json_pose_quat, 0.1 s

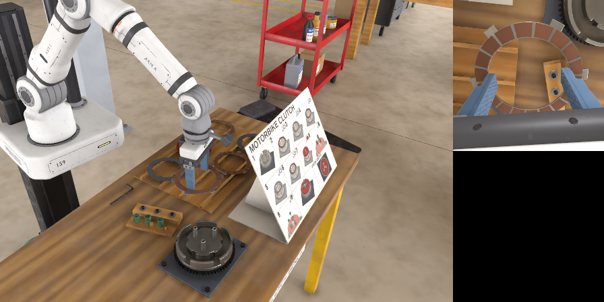R 606 151 150, -1 1 -100, 38 -92 -1, 78. Base. Camera 1215 -395 803, -56 60 -57, 72 69 3
{"arm": {"position": [0.606, 0.151, 0.150], "rotation": [0.004, -0.981, -0.196, 0.004], "gripper": 0.078}, "base": [0.000, 0.000, 0.000]}

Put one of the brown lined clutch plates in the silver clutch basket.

{"arm": {"position": [0.655, 0.110, 0.149], "rotation": [0.004, -0.988, -0.158, 0.004], "gripper": 0.081}}
